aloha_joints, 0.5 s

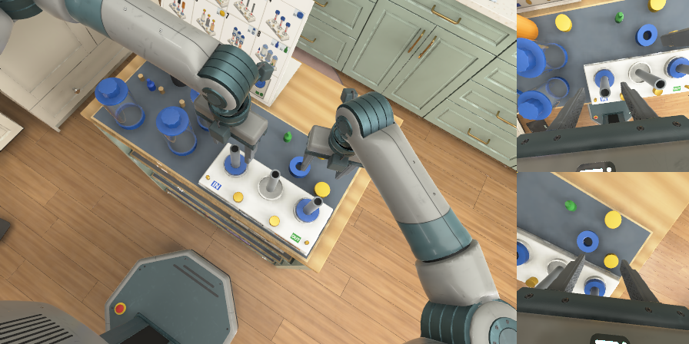R joints 80 33 -82 94 82 -93 40, 643 -174 109, 0 0 -100, 34 -94 0, 75. L joints 98 20 -100 106 95 -81 85, 550 21 165, 1 0 -100, -1 -100 0, 75. Torso joints 805. Base. Camera 350 -139 785, 28 13 -95, 55 -83 5
[1.716, 0.341, -1.741, 1.842, 1.662, -1.413, 1.477, 0.58, 1.396, 0.580, -1.435, 1.636, 1.427, -1.620, 0.694, 0.59, 0.805, 0.000, 0.000, 0.000]

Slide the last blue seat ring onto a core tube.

[1.796, 0.546, -1.686, 1.758, 1.760, -1.531, 1.131, 0.58, 1.346, 0.472, -1.460, 1.562, 1.367, -1.574, 0.728, 0.59, 0.804, 0.000, 0.000, 0.000]
